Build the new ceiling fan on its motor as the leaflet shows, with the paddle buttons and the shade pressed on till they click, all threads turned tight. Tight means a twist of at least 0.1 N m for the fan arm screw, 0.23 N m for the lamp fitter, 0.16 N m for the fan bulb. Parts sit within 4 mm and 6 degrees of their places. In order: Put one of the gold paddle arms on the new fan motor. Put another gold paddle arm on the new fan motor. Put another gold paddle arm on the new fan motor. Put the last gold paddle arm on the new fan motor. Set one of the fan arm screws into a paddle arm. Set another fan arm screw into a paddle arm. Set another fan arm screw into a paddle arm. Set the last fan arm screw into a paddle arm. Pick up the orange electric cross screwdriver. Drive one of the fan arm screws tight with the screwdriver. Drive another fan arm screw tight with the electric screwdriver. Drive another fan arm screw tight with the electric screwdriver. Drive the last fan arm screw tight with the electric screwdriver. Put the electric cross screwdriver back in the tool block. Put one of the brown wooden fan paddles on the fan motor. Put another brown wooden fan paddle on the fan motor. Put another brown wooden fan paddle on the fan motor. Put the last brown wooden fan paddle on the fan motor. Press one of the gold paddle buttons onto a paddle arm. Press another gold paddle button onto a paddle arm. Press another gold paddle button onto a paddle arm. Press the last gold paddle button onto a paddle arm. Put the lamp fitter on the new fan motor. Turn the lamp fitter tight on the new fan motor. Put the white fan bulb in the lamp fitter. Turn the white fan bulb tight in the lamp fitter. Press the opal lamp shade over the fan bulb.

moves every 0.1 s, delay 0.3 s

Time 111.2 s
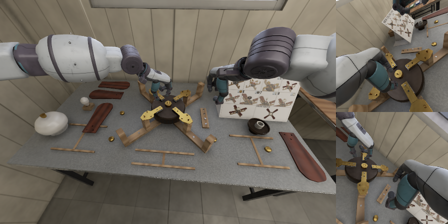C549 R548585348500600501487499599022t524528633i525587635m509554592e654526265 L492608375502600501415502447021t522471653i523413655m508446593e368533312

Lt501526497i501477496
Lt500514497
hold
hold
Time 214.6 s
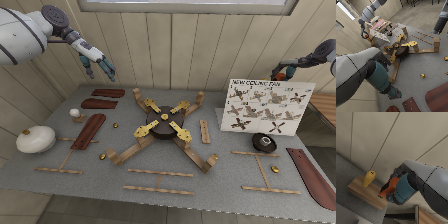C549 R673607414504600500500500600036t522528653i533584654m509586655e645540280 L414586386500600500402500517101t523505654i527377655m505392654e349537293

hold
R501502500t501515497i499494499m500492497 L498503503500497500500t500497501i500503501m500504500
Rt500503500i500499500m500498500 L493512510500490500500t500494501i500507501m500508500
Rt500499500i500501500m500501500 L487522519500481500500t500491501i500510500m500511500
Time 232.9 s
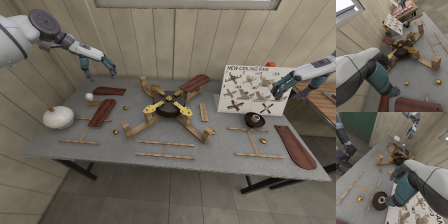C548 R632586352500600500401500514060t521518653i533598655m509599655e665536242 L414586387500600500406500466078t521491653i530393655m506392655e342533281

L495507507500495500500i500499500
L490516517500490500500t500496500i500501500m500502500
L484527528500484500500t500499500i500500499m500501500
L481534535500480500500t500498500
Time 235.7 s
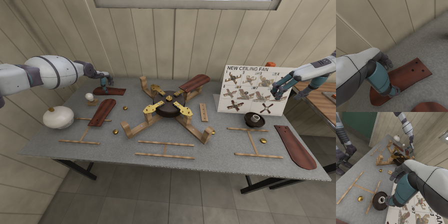C549 R632587352500600500401500514060t521518653i533598655m509599655e665536242 L382646443499600501493501400076t521490653i530394655m506393655e367549311

hold
hold
hold
Lt500497500i500502500m500504500
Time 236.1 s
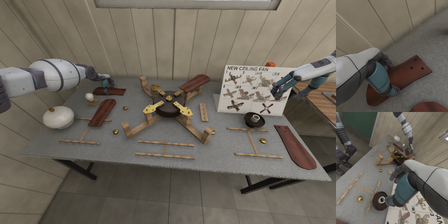C549 R632587352500600500401500514060t521518653i533598655m509599655e665536242 L382650443499600501493501400076t521490653i530394655m506393655e368551313

Lt500496500i500503500m500505500
Li500503500m500505500
Lt500495500i500504500m500505500
Li500504500m500501500
Li500504500
Lt501495500i500505500
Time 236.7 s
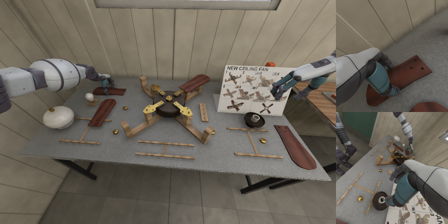C549 R632587352500600500401500514060t521518653i533598655m509599655e665536242 L382650443499600501493501400073t521489653i530397655m506396655e368551313

hold
Lt501500500i500505500
Li500506500
Li500501500
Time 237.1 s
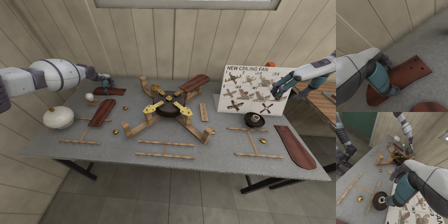C549 R632587352500600500401500514060t521518653i533598655m509599655e665536242 L382650443499600501493501400069t521488653i530401655m506396655e368551313

Lt501487499i500508498m500504499
Lt502474497i500516497m500508498
Lt503464495i500523496m500512498
hold
hold
Lt502464494m500512498
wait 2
L500501499
L500497499
L500487499
L502475498
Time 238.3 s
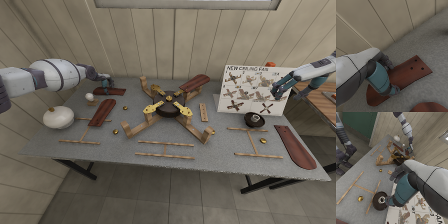C549 R632587352500600500401500514060t521518653i533598655m509599655e665536242 L382650443499600501493501400068t521488653i530403655m506396655e368551312

L508463491500498500500e486474490
L514456482500496500500e480467484
L520454474500494500500e477467479
L524458468499492500500
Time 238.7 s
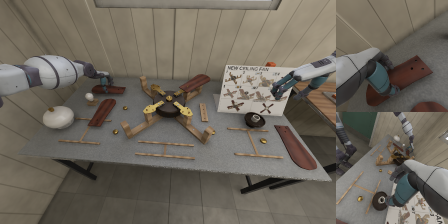C549 R632587352500600500401500514060t521518653i533598655m509599655e665536242 L383643442499600501494501400068t521488654i531403655m506396655e366548310

L529468462499491500500
L533479458499490500500
L536487455499489500500
L538490454498488500500
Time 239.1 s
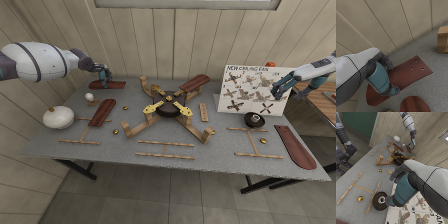C549 R632587352500600500401500514060t521518653i533598655m509599655e665536242 L392624431499600502504502400068t521488653i531403655m506396655e357535302

L538492453498488500500e494496492
L538493453499489500500e496493494
L538493453499489500500
L538492453498489500500
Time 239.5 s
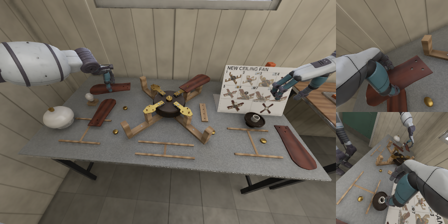C549 R632587352500600500401500514060t521518653i533598655m509599655e665536242 L408618411499600502521502402068t521488654i531403655m506396655e350532293

L537494453498489500500
L538493454498489500500e507495510
L538493453498488501500e511493515
L538492453498488501500e515493519
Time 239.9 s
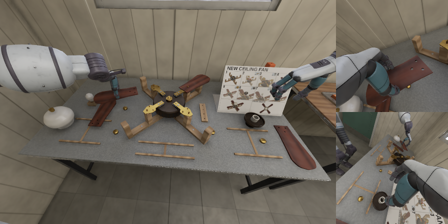C549 R632587352500600500401500514060t521518653i533598655m509599655e665536242 L424615392499600502537502407068t521488654i531403655m506396655e349532292

L538492454499489501500e519494522
L537497453498489501500e523497526
L535499457498489500500e525498527
L530504463498491501500e527500527
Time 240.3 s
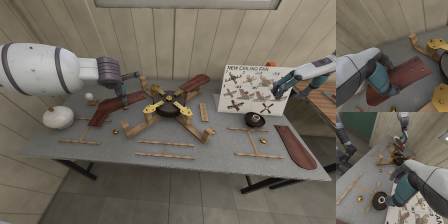C549 R632586352500600500401500514060t521518653i533598655m509599655e665536242 L440611372500600503552502415068t521488654i531403655m506396655e353529296

L523505474499494501500
L515507482498496501500
hold
L502502497499499500500
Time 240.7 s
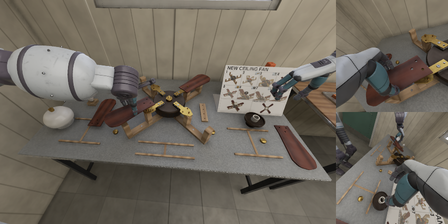C549 R632587352500600500401500514060t521518653i533598655m509599655e665536242 L453611355499600502564502423068t521488654i531403655m506396655e362529307

hold
hold
hold
L500503499500499500500
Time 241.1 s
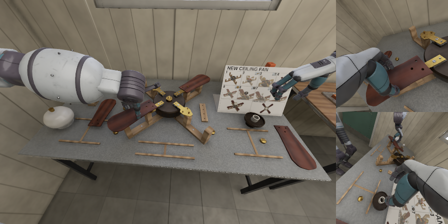C549 R632587352500600500401500514060t521518653i533598655m509599655e665536242 L456613352499600501566502425068t521488654i531403655m506396655e366530311

L500507498500498500500
L500510498
L500510499
L500510500
L500509500
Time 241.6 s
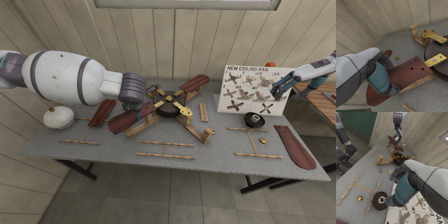C549 R632587352500600500401500514060t521518653i533598655m509599655e665536242 L456615351499600501567502426068t521488654i531403655m506396655e366531311

L500506500
hold
hold
hold
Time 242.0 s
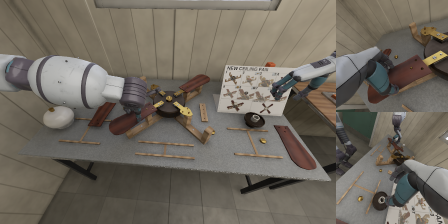C549 R632587352500600500401500514060t521518653i533598655m509599655e665536242 L456619351499600501567502426060t520484653i532400656m506407653e367533312

L500500499500499500500e503497502
L501500498500498500500
L501500498500498500500
L501500498500498500500
hold
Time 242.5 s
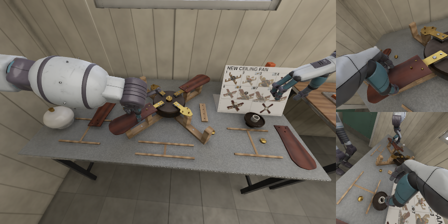C549 R632587352500600500401500514060t521518653i533598655m509599655e665536242 L456619351499600501568502427059t520483653i532400656m506408653e367533312

hold
hold
Lt504473495i497523496m500498500
Lt503487499i497512498m500493501
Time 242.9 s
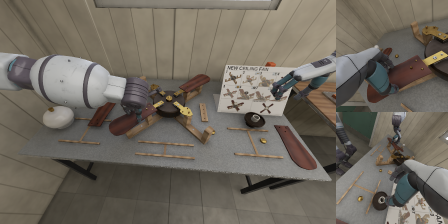C549 R632587352500600500401500514060t521518653i533598655m509599655e665536242 L457619350499600501570502429059t519483653i532399656m506408653e368532313

Lt502503500i498499499m500487502
Lt502508500i498494499m500487501
Lt501509500i499493500
Lt500507500
Lt500502500i500499500
hold
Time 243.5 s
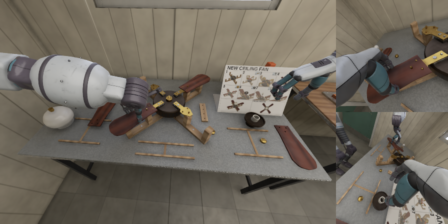C549 R632587352500600500401500514060t521518653i533598655m509599655e665536242 L457619350499600501570501428069t521485653i530398655m506396654e368532313

L500495500
L500486500
L495480503500505500500
L486479507500513500500
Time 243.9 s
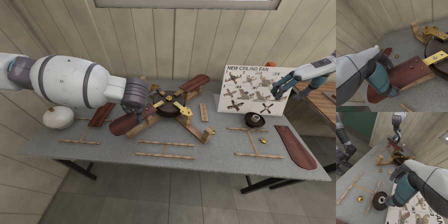C549 R632587352500600500401500514060t521518653i533598655m509599655e665536242 L457619350499600501570501428079t521492653i530393655m506392654e368532313

L478485511500522499500e462493461
L471496513500528499500e453499449
L468505515500532499500e452506442
L467509516500533498500e456511439
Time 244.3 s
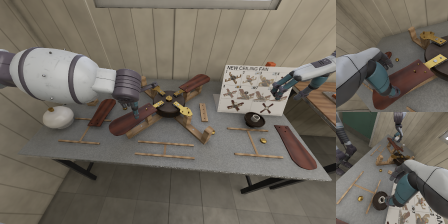C549 R632587352500600500401500514060t521518653i533598655m509599655e665536242 L453611353499600501560502420079t521492653i530393655m506392654e363529308

L468507517501533498500
L468508516501532498500
L469510516500531497500
L470513515500530497500
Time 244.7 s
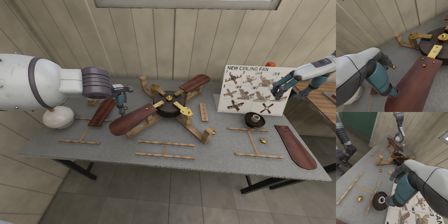C549 R632586352500600500401500514060t521518653i533598655m509599655e665536242 L440612359500600500517500402079t521492653i530393655m506392654e345530286

L472514515501528498500
L474513514501525498500
L476513512500523498500
L478513512500522498500e499499499
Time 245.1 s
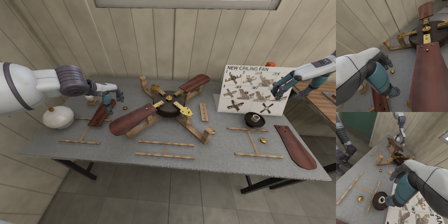C549 R632586352500600500401500514060t521518653i533598655m509599655e665536242 L427617365501600500472500404079t521492653i530393655m506392654e335535268

L478513512500522499500e501496504
L479511512500522499500e503499507
L479512512500522499500e505505511
L478513512500522499500e506508514
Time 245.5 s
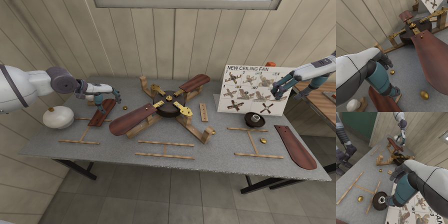C549 R632586352500600500401500514060t521518653i533598655m509599655e665536242 L418622370502600499441501419079t521492653i530393655m506392654e334536264

L477514512499523499500e508509518
L475515514499526500500
L472516516500530500500
L472516517500531500500
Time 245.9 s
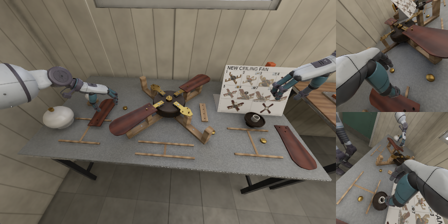C549 R632586352500600500401500514060t521518653i533598655m509599655e665536242 L408628375503600498418501443079t521492653i530393655m506392654e335537268

L472516516499531500500
L477514513499526500500
L483511509499518501500
L490506505499510502500
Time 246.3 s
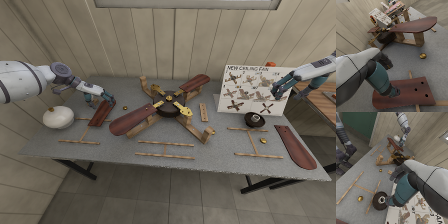C549 R632587352500600500401500514060t521518653i533598655m509599655e665536242 L396634381503600497402502483079t521491653i530393655m506392654e341542280

Le506498509
hold
L500499500500500501500
L500501500
